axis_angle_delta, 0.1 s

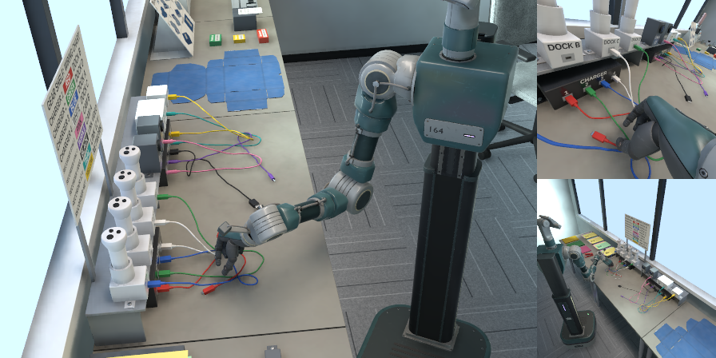R 407 -466 58, 30 -23 -92, -60 -80 1, 12, tips 15 28 124, 15 66 125, 6 44 74, -10 41 65, -21 39 59. Base. Camera 1439 216 1168, -73 -38 -57, -43 90 -5

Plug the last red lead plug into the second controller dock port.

position: 1.1 -1.0 -0.2; rotation: -0.36 -0.48 0.80 3.7; gripper: 1.2; thumb: 0.0 0.0 0.0; index: 0.0 0.1 0.0; middle: 0.0 0.0 0.0; ring: 0.0 0.0 0.0; little: 0.0 -0.1 0.1
